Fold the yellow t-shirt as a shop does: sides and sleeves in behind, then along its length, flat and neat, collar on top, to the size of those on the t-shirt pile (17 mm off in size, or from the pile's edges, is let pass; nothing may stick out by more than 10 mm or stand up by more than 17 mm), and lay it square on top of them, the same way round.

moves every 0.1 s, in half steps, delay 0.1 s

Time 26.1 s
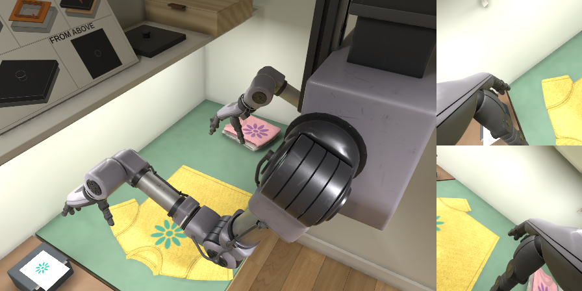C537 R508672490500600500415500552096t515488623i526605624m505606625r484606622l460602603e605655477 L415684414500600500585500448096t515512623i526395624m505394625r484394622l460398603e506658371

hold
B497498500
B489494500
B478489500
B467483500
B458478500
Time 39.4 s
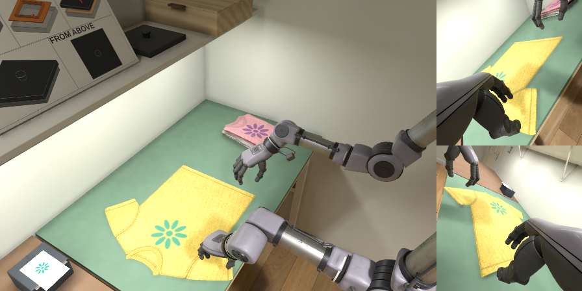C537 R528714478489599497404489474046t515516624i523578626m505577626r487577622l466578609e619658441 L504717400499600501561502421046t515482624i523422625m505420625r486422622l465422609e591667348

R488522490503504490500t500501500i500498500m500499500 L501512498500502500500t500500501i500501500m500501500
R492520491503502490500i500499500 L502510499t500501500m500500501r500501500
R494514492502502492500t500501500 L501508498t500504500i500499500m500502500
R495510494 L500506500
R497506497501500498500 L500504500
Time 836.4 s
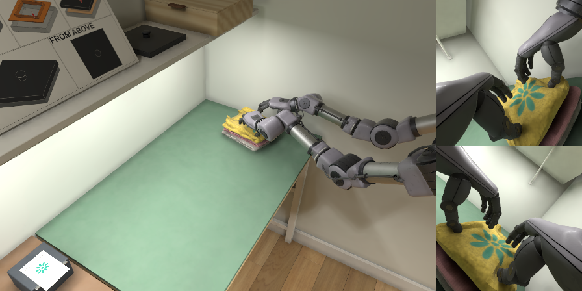C537 R555712578458588520420453537053t515514624i524581625m505581625r486582622l465582609e651679503 L539712559489588546534547418054t515487624i524419625m505419625r486419622l465419609e603682456

R501502498t500496500 L501502498t500502501
Rt500496501
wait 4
Rt501496500 L502504499
hold
hold
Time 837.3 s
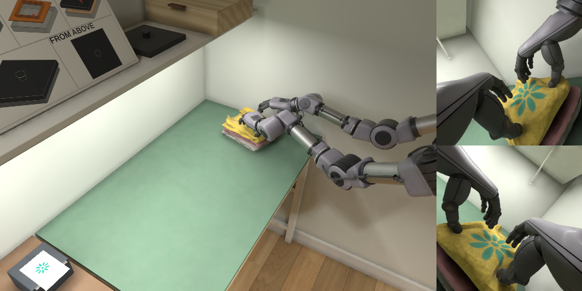C537 R555712578458588520420453537054t515512625i524581625m505581625r486582622l465582609e651679502 L539712559489588546534547418054t515488625i524419625m505419625r486419622l465419609e603682456

L501502498
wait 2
R502500499 L501500498t500503499
R502498499 L501496498
R501492498 L502492499
R501486498t500497500 L502486501t500502500
R500480500 L500480500
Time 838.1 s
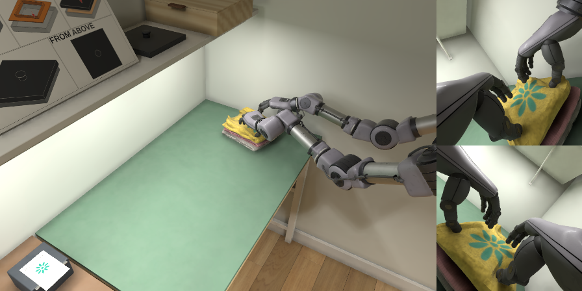C537 R555711577458589519420454537055t515511625i524581625m505581625r486582622l465582609e651679502 L539712559489588546534547418055t515489624i524419625m505419625r486419622l465419609e604682456

R500476500 L500474500t500499500
R498472499t500501500 L500472500
R499470502t500503500 L499470502t500498500
R499470504 L496470501501500498500
R496468505t500502500m500499500r500499500l500499500 L490470499499500496500r500501500
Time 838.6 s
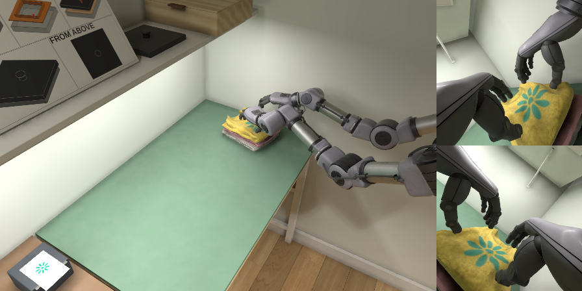C537 R555705577458589519420453537056t515510625i524581625m505581625r486582622l465582609e650678502 L539705559489588546534547418055t515489624i524419625m505419625r486419622l465419609e604682456

R493470508499500498500t500502500i500499500 L484470497497502495500t500499500m500501500
R492470512497500495500t500506499i500496500m500498500 L478470498495504494500t500498500i500501500l500501500
R491470516496500493500t500501500i500499500m500499500r500499500 L473470498496504493500t500495500i500502500
R491472516498500493500t500505500i500497500m500498500l500499500 L474472496496502493500t500498500i500501500m500501500r500501500
R492476512498500493500t500499500i500501500m500499500 L476478497495502494500
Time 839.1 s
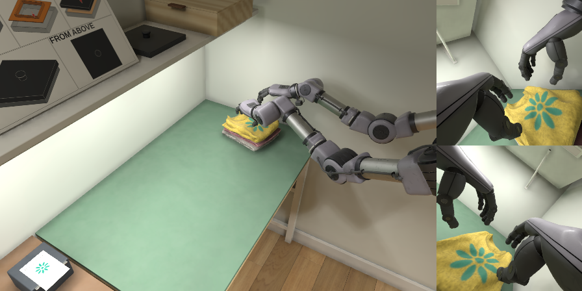C537 R553696580461590518418457538049t515515624i523579625m505580625r486580622l465581609e647671506 L534696558495590544534543416051t515485624i523420625m505420625r486419622l465419609e596676458

R495482511497500495500 L480482496495504494500
R496488507 L486488498497502495500
R496492505499500498500 L490492499499500498500
hold
L500498500
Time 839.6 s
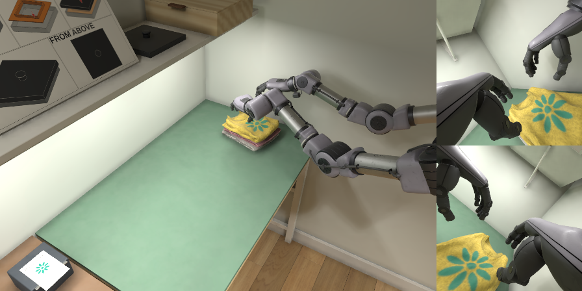C537 R552693583464592516416461539050t515515624i523579625m505579625r486580622l465580609e645666509 L530693558499591541535539415050t515485624i523420625m505420625r486420622l465420609e592672459

hold
hold
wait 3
L499500502
hold
hold
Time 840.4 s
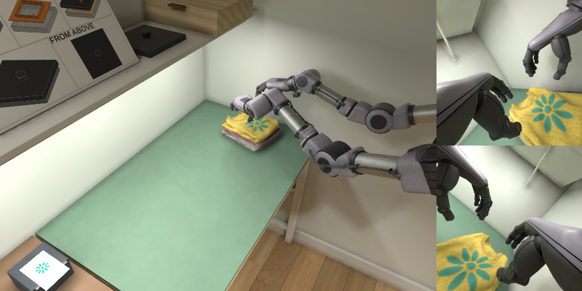C537 R552692583465592516416461539050t515514624i523579625m505579625r486580622l465580609e645666509 L530693558499591541535539415050t515485624i523420625m505420625r486420622l465420609e592671459

hold
R498502499 L500502500
R499504498501500502500 L499504504502500501500
R497508497 L500508508503500503500
R495514496501500502500t500499500m500501500 L499512510505498506500
R491516495503500505500 L500518515507496506500
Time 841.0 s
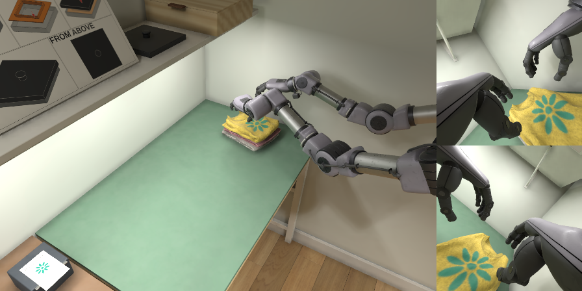C537 R552694582464592517417460538050t515514624i523579625m505579625r486580622l465580609e645667509 L530693559498591542534540415050t515485624i523420625m505420625r486420622l465420609e592671459

R492520493503500505500 L499522518508496507500
R492522491503500505500 L499524518508496509500
R492526493503500505500 L498524520510496509500
R493526494501500504500 L499524518508498507500
R493524494501500504500i500501500l500501500 L497524516507498506500
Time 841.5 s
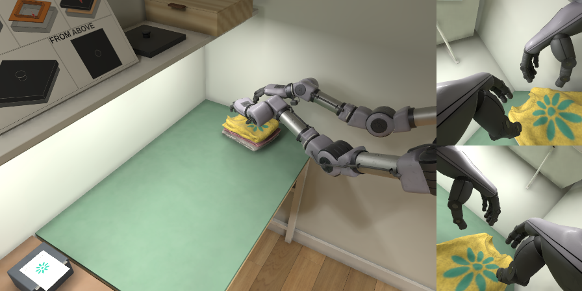C537 R549699581460590519419456537051t515514624i523579625m505580625r486580622l465580609e645669507 L529699564491587548534548419050t515485624i523420625m505420625r486420622l465420609e593671460

R493520496 L498520512505498506500
R496522499501500502500 L500522506503498503500
R498520499 L501522502
R501522498 L500522500
R498520499 L500522500
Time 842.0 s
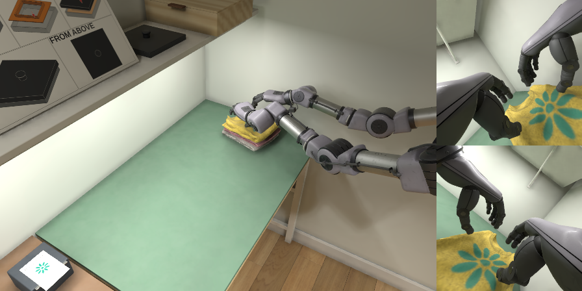C537 R548705580457588519420453537051t515514624i524580625m505580625r486580622l465581609e646669507 L529705567487585552533553422050t515485624i523420625m505420625r486420622l465420609e593670461

R500522500 L498522499
R500520500 L500520500
R500520500 L500518500
R500512500 L500514500
R500508500 L498508501
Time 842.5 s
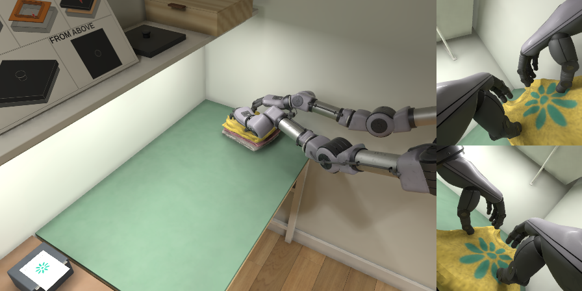C537 R548711579457588519420453537051t515514624i524580625m505580625r486580622l465581609e646668507 L529711567487585552533553422050t515485624i523420625m505420625r486420622l465420609e592669461

R499506498 L500506500
L501504498
R497502497 L499502498t500501501
hold
R499500498
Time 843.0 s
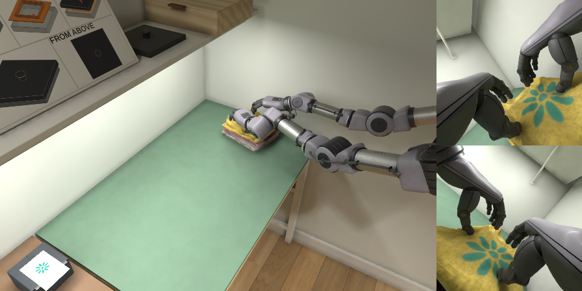C537 R547712579457588519420453537051t515514624i524580625m505580625r486580622l465581609e645668508 L529712566487585552533553422050t515485624i523420625m505420625r486420622l465420609e592668461

hold
Rt500499500 L501502498
hold
Rt500499501
hold
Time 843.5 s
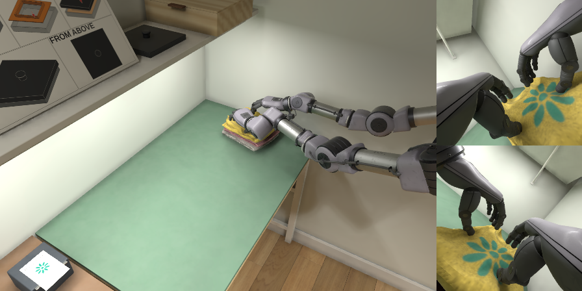C537 R547712579457588520420453537052t515513624i524580625m505580625r486580622l465581609e645668507 L529712566487585552533553422050t515485625i523420625m505420625r486420622l465420609e592669461

Lt499502499
Rt500499500
R500498500 L500498500
R500496500 L500494500
R500488500 L500488500
R501482498 L501484498
R499476498 L500478500t500500501
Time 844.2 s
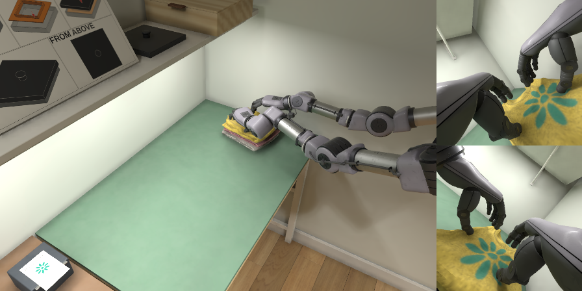C537 R547710579457588519420453537052t515513625i524580625m505580625r486580622l465581609e645668507 L529710566487585551533553422052t515487624i523420625m505420625r486420622l465420609e592669461

R498474499t500501499 L500472500
R499470504 L500468500t501499500
R503468505t500501500l500499500 L501470496498502499500
R506470508499500498500 L499470489495502496500
R511472514499500496500i500499500 L497470482492504493500
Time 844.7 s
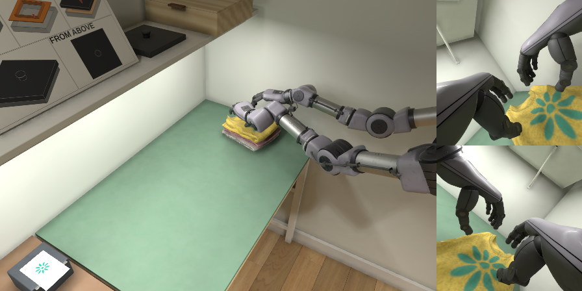C537 R547703579457588519420453537052t515514624i524580625m505580625r486580622l465581609e645669506 L529703566488585551533552421051t515486624i523420625m505420625r486420622l465420609e593671460

R511472518499500496500 L496472480490504493500
R511476520497500495500 L496476478490504493500
R508484515497500495500 L497482482492504493500
R505490510 L497488489495504496500
R503496503 L500494494496502499500
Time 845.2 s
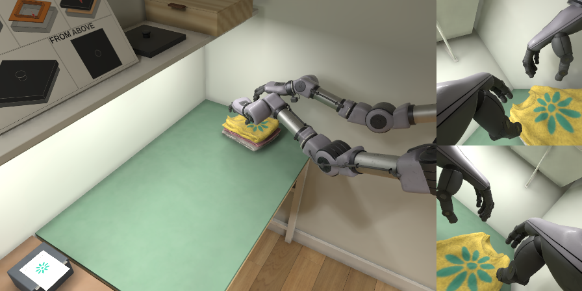C537 R550697584461590518418457538051t515514625i523579625m505580625r486580622l465580609e645666510 L528696560495590544533543416051t515486624i523420625m505420625r486420622l465420609e591671459

hold
hold
L499500502
hold
hold
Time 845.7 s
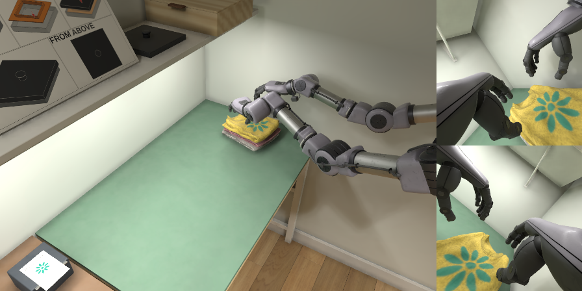C537 R550696584461590518418457538051t515514625i523579625m505580625r486580622l465580609e645666510 L528696560495590543533542415051t515486624i523420625m505420625r486420622l465420609e591670459

R500500500 B506501500
B519504500
B535508501
B546510501
B548510501
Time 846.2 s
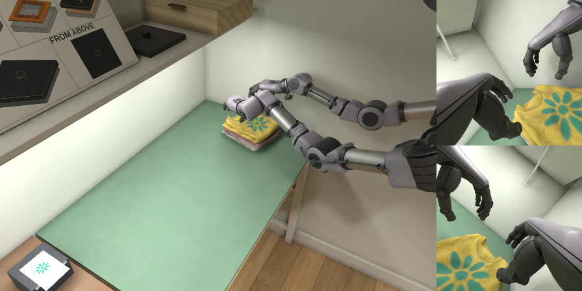C537 R542697589461590518418457538051t515514625i523579625m505580625r486580622l465580609e639666514 L520697565495590543533542415051t515486624i523420625m505420625r486420622l465420609e585671464

L500500500 B543509501
B531507501
B516504501
hold
hold
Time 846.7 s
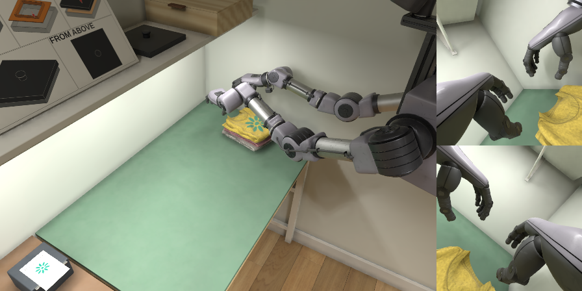C537 R526696600461590518418457537051t515514625i523579625m505580625r486580622l465580609e622666526 L504696576495590543533542416051t515486624i523420625m505420625r486420622l465420609e568670475

hold
hold
hold
hold
hold
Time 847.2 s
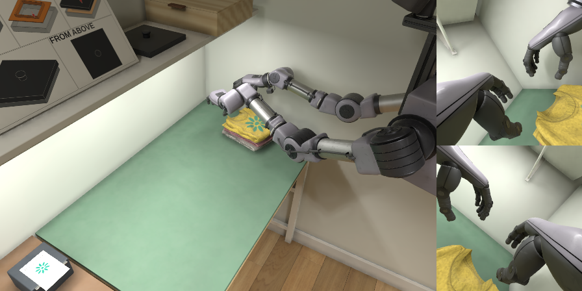C537 R527696599461590518418457537051t515514625i523579625m505580625r486580622l465580609e623666526 L505696575495590543533542415051t515486624i523420625m505420625r486420622l465420609e569671475

hold
L501502502l500501500
L504504507502500501500r500501500
L509506513503498503500t500499500i500501500m500501500
L511508518505498504500l500501500
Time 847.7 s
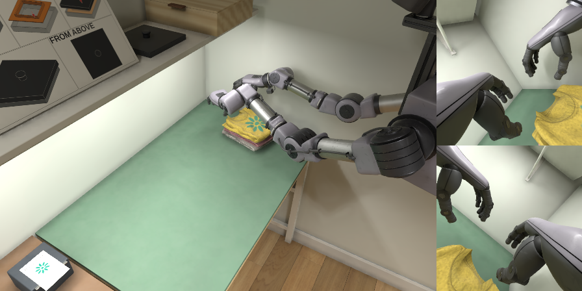C537 R527696599461590518418457537051t515514625i523579625m505580625r486580622l465580609e623666526 L506697576495590543533543416051t515486624i523420625m505420625r486420622l465420609e569670475

L515514525507498504500t500496500i500502500r500501500
L519518528509496505500t500499500i500501500m500501500r500501500l500501500
L518518530509496505500t500497500i500502500m500501500
L519522528507498506500t500495500i500503500m500502500r500501500l500501500
L513520525507498506500t500499500i500501500m500501500
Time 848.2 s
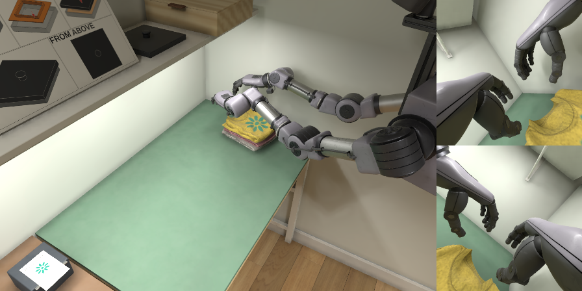C537 R527696599461590518418457537051t515514625i523579625m505580625r486580622l465580609e623666526 L510701583490586549533550420046t515483624i523422625m505422625r486422622l465421609e572670477

L511520520505498504500t500501500
L507520511
L503522503
L500524500t500501500
L498524499
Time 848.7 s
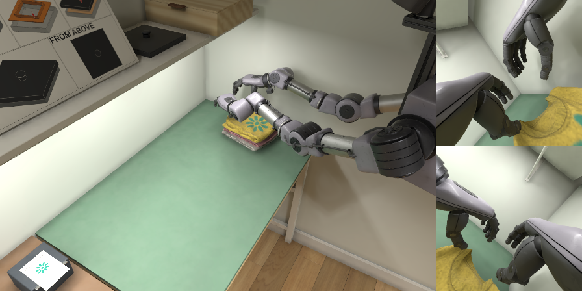C537 R527696599461590518418457537051t515514625i523579625m505580625r486580622l465580609e623666526 L512707587487585551533552422045t515483624i523423625m505423625r486422622l465422609e573667479

L498522499
L498520499
L500518500
L501514498
L499508498
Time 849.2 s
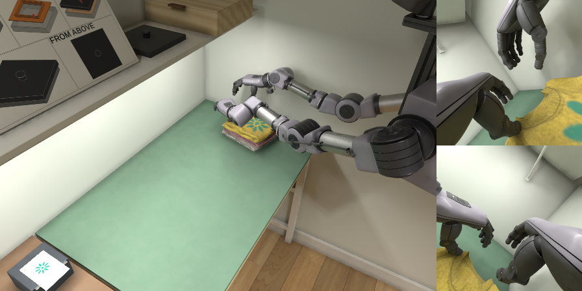C537 R527696599461590518418457537051t515514625i523579625m505580625r486580622l465580609e623666526 L512712587487585551533553422046t515483624i523423625m505423625r486422622l465422609e571665480

hold
L496500499
L495500496
L495500494
L497502495t499501501
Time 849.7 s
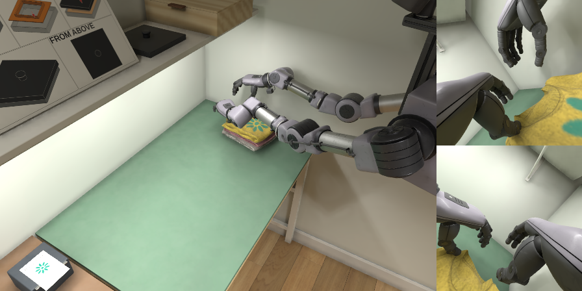C537 R527696599461590518418457537051t515514625i523579625m505580625r486580622l465580609e623666526 L511713586487585551533553422046t515483624i523423625m505423625r486422622l465422609e571665480

L497502497
hold
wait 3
Lt499501499
L500498500
L500496500t499502499
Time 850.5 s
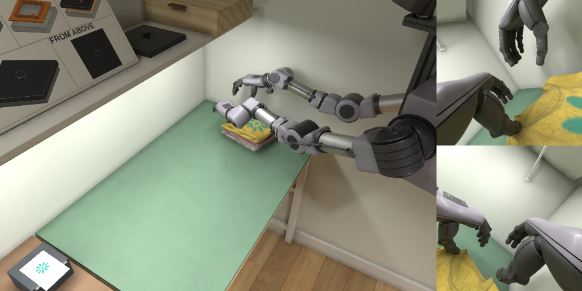C537 R527696599461590518418457537051t515514625i523579625m505580625r486580622l465580609e623666526 L510713586487585551533552422046t515483625i523423625m505423625r486422622l465422609e570665479

L500492500502500501500
L500486500
L500480500t500500501
L500472500
L501466498i500499500
